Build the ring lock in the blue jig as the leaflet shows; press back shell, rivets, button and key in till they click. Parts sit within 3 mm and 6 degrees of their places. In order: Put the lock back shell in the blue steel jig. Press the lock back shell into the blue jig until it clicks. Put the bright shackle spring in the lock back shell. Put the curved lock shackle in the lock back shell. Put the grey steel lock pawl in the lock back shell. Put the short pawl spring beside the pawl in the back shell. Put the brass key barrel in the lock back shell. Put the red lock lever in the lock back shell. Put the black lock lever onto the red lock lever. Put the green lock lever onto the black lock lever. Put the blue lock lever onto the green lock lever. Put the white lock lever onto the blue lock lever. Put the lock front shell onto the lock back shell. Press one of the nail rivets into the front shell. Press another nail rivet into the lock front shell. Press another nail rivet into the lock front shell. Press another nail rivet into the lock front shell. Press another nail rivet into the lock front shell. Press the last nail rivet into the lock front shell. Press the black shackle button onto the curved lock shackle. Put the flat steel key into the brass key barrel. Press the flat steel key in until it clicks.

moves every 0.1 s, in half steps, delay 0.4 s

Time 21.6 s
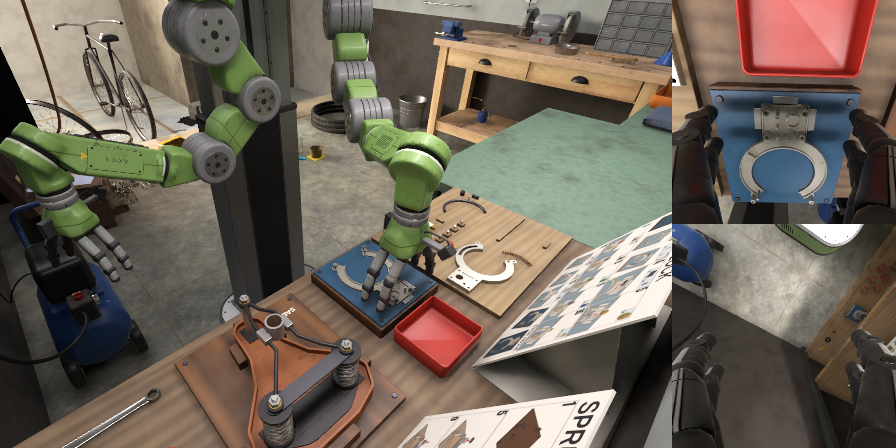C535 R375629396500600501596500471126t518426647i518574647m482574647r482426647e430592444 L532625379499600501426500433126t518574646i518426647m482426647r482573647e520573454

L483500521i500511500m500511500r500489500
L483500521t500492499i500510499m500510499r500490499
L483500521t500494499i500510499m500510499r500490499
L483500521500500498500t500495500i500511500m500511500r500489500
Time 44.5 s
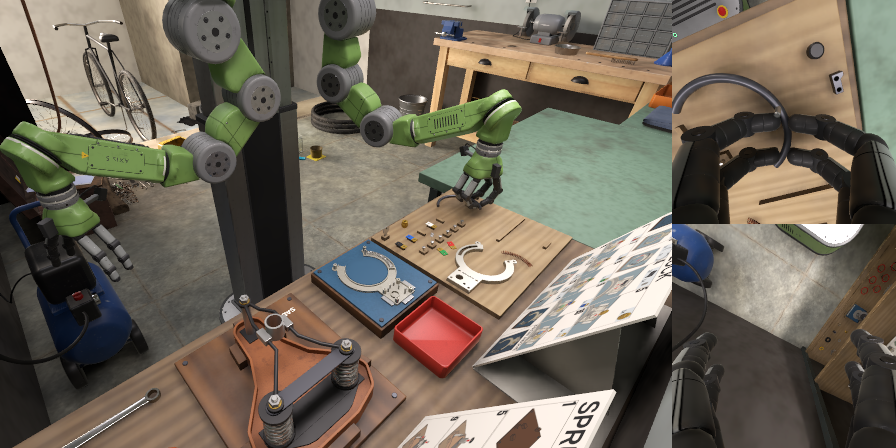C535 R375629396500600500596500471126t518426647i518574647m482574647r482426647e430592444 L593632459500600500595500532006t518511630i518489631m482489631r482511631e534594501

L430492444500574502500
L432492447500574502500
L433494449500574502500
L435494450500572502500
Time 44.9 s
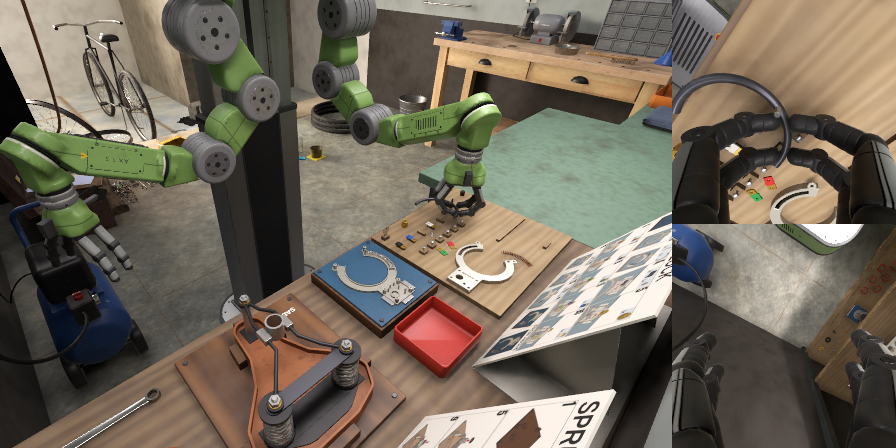C535 R375629396500600501596500471126t518426647i518574647m482574647r482426647e430592444 L576630445500600500598500481006t518511630i518489631m482489631r482511631e527592499

L435492448498572502500
L437492450498574500500
L437494450500574500500
L437494450500572502500
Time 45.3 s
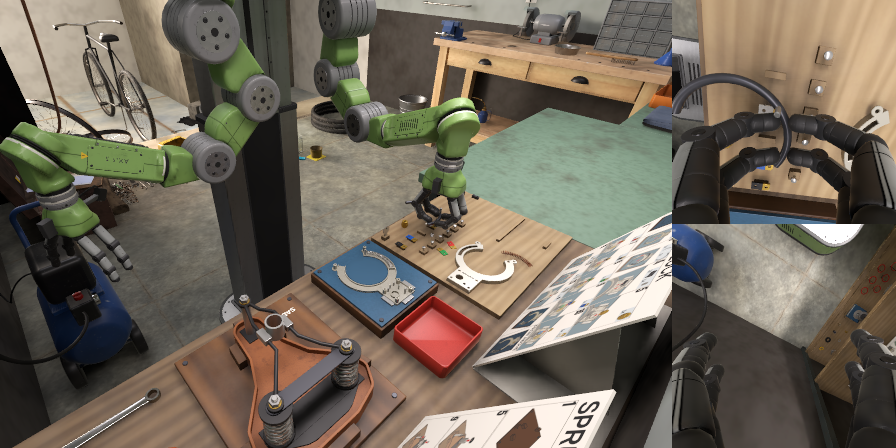C535 R375629396500600501596500471126t518426647i518574647m482574647r482426647e430592444 L561629433500600501572501431006t518511630i518489631m482489631r482511631e523589496

L435492450498572502500
L433494449498574502500
L432492447498574502500
L430492444498572502500
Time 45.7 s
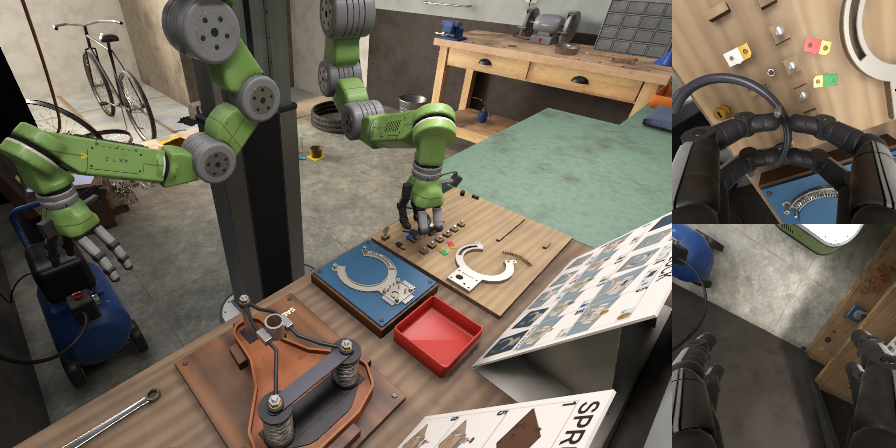C535 R375629396500600501596500471126t518426647i518574647m482574647r482426647e430592444 L547628422501600501524501403006t518511630i518489631m482489631r482511631e520586491

L428492444498572500500
L426492444500570500500
L424492441500568502500
L432494445498558502500
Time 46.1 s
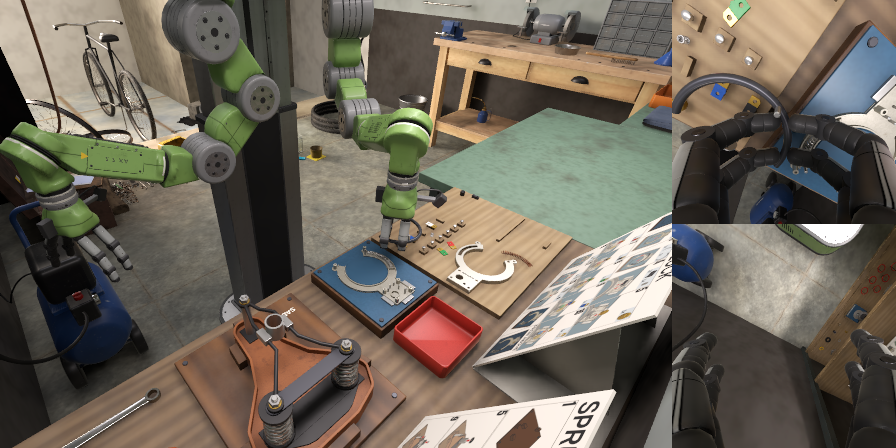C535 R375629396500600501596500471126t518426647i518574647m482574647r482426647e430592444 L532626409500600501468501405006t518511630i518489631m482489631r482511631e517582483

Re500502500 L440498453496546501500e477468463
L454506464498536502500i500525479m500524483r500477483e481480472
L470514477498524502500e488496479
L484516488498512500500
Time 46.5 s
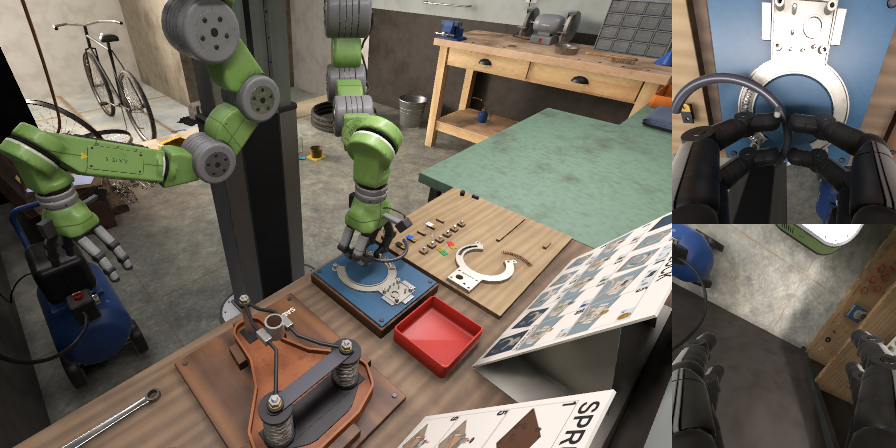C535 R375629396500600501596500471126t518426647i518574647m482574647r482426647e430592444 L516625396501600502425501434006t518511630i518489631m482489631r482511631e512577473

L496506497498504500500
hold
L502498502
hold
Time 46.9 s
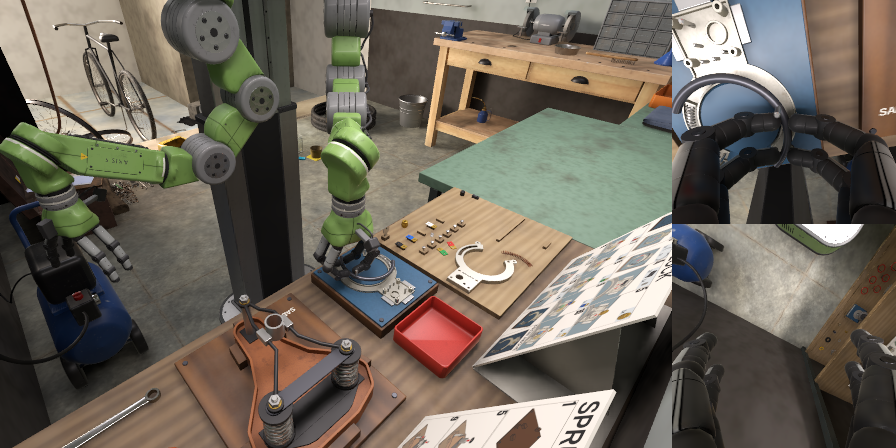C535 R375629396500600500596500471126t518426647i518574647m482574647r482426647e430592444 L507628389500600501411501454006t518511630i518489631m482489631r482511631e508573466

L502500502498500500500
L504502503496500499500
L504504503
L502506502
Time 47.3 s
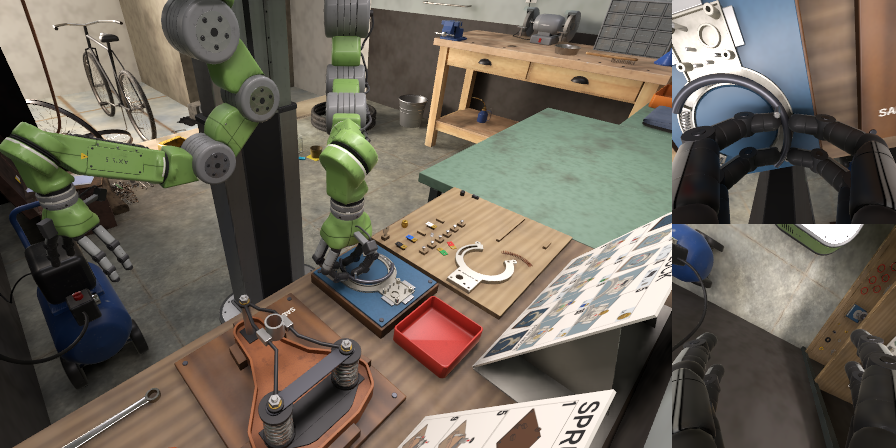C535 R375629396500600501596500471126t518426647i518574647m482574647r482426647e430592444 L507628389500600501411501455006t518511630i518489631m482489631r482511631e508573465

L499508504
L500508502
L502508502
L502506502
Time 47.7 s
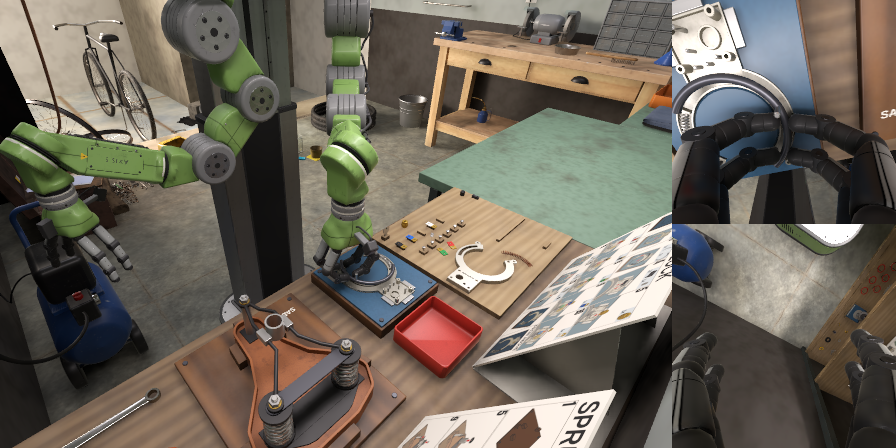C535 R375629396500600501596500471126t518426647i518574647m482574647r482426647e430592444 L507630389501600499411500455006t518511630i518489631m482489631r482511631e508574466

hold
hold
L499498504
hold
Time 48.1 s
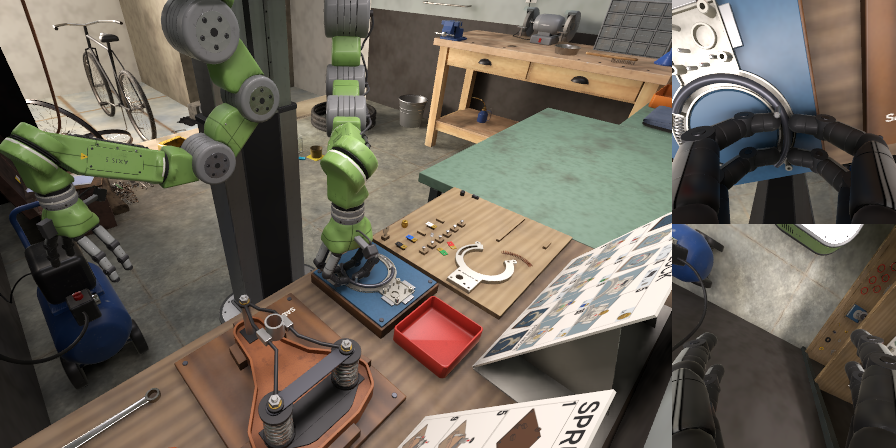C535 R375629396500600501596500471126t518426647i518574647m482574647r482426647e430592444 L507631389501600499411500455006t518511630i518489631m482489631r482511631e508575466

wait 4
Li500526478r500477484
hold
hold
Lt500492495i500515490m500513492r500487493
Lt500499500i500501500m500501500r500499500
Lt500501500i500499500m500499500r500501500
Lt500502500i500498500m500498500r500502500
Lt500503500i500497500m500497500r500503500
Li500497500m500497500
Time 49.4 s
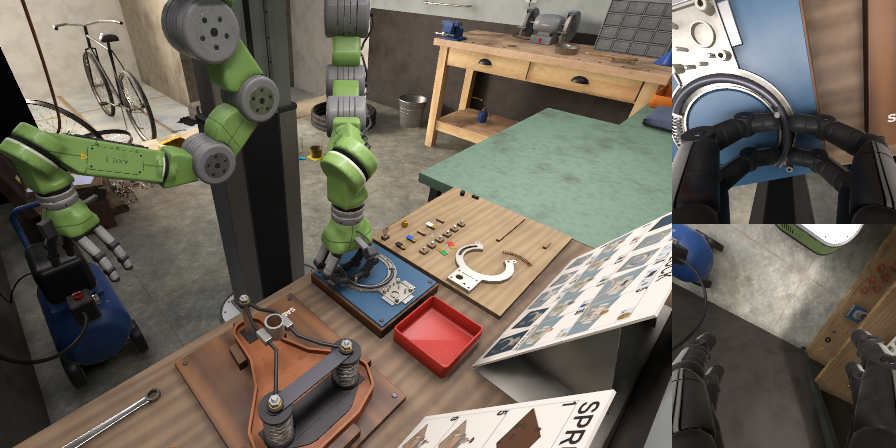C535 R375629396500600501596500471126t518426647i518574647m482574647r482426647e430592444 L507632389501600499411500455006t518511630i518489631m482489631r482511631e508575466

hold
hold
L503490505500498500500
L506476509500492500500m500500499
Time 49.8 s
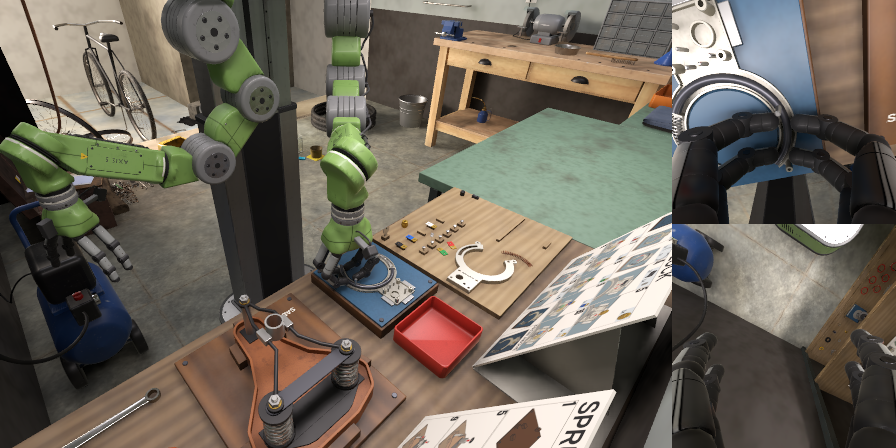C535 R375629396500600501596500471126t518426647i518574647m482574647r482426647e430592444 L507632389501600499411500455010t518513630i518487631m482487631r482513631e508575466

L520470523498482500500
L542476544496466499500
L560486564496450497500
L568494574497438495500
L570498574497430493500
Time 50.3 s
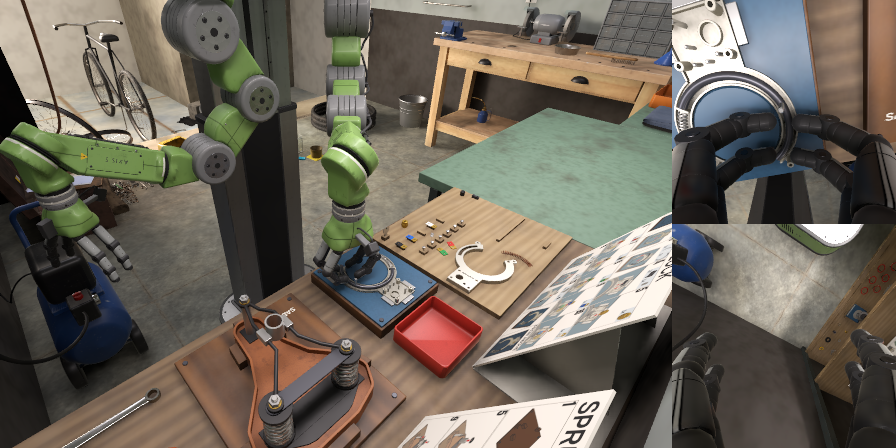C535 R375629396500600501596500471126t518426647i518574647m482574647r482426647e430592444 L508630389501600499412500453012t518514630i518485631m482486631r482514631e508575467

L569500572497426493500
L566500567499426494500
L564502565500426492500
L563500562502426492500
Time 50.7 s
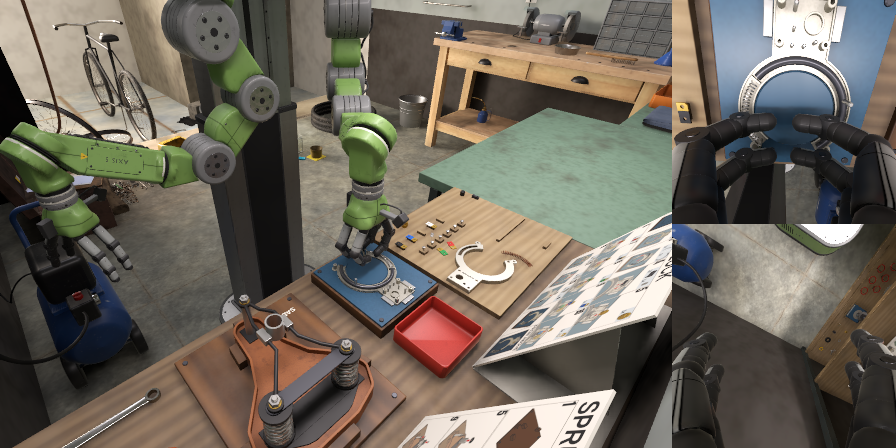C535 R375629396500600501596500471126t518426647i518574647m482574647r482426647e430592444 L520626401503600496433499425013t518514630i518485631m482486630r482514631e512579479

L561500562502426492500
L559500561504426493500
L559500559504426493500
L557500557504426493500
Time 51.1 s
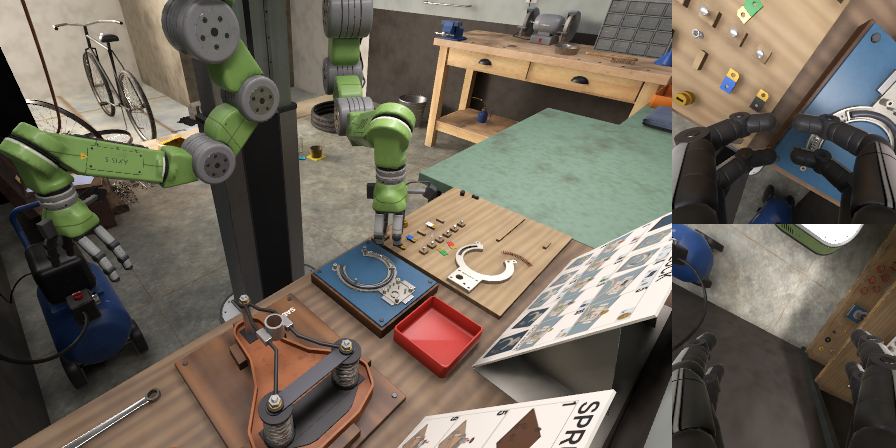C535 R375629396500600501596500471126t518426647i518574647m482574647r482426647e429592444 L534626416510599497483499401013t518514630i518485631m482486630r482514631e514584491

Re500502500 L557502557506426493500e510486510
L557500557508426493500
L559500559508426493500
L559500557507428495500
